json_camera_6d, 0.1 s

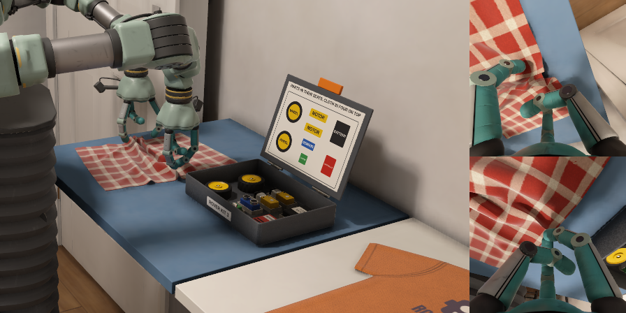R -133 15 1782, -6 93 36, 56 33 -76, 11, tips 0 28 101, 5 -1 143, -6 3 144. L -250 -62 1974, -5 93 37, -56 -33 76, 63, tips 0 -29 102, 39 -22 147, -38 -22 147. Base. Camera 1494, 6 -93 -37
{"right": {"position": [-0.133, 0.015, 1.782], "rotation": [0.826, -0.157, 0.541, 0.560, 0.331, -0.759], "gripper": 0.011, "thumb": [0.000, 0.028, 0.101], "index": [0.005, -0.001, 0.143], "middle": [-0.006, 0.003, 0.144]}, "left": {"position": [-0.250, -0.062, 1.974], "rotation": [-0.829, 0.165, -0.535, -0.557, -0.332, 0.761], "gripper": 0.063, "thumb": [0.000, -0.029, 0.102], "index": [0.039, -0.022, 0.147], "middle": [-0.038, -0.022, 0.147]}, "base": [0.000, 0.000, 0.000]}

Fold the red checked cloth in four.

{"right": {"position": [-0.133, 0.015, 1.782], "rotation": [0.826, -0.157, 0.541, 0.560, 0.331, -0.759], "gripper": 0.000, "thumb": [0.000, 0.028, 0.101], "index": [0.001, 0.001, 0.142], "middle": [0.000, 0.000, 0.141]}, "left": {"position": [-0.250, -0.056, 1.977], "rotation": [-0.829, 0.165, -0.535, -0.557, -0.332, 0.761], "gripper": 0.063, "thumb": [0.000, -0.028, 0.102], "index": [0.038, -0.022, 0.147], "middle": [-0.039, -0.023, 0.147]}, "base": [0.000, 0.000, 0.000]}
